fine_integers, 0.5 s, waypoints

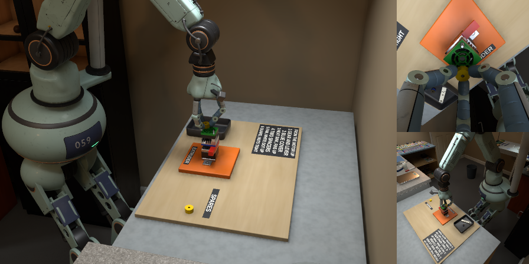R 435 147 134, 0 0 -100, -79 -61 0, 16, tips 0 -17 146, 15 9 146, -11 8 146. Base. Camera 1110 -698 717, -56 67 -49, 78 63 -3
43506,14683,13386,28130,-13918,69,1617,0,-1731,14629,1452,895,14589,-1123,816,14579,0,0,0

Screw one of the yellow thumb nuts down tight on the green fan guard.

43523,14745,13485,28366,-13425,76,1612,0,-1845,14630,1537,961,14601,-1198,920,14626,-44,22,-1
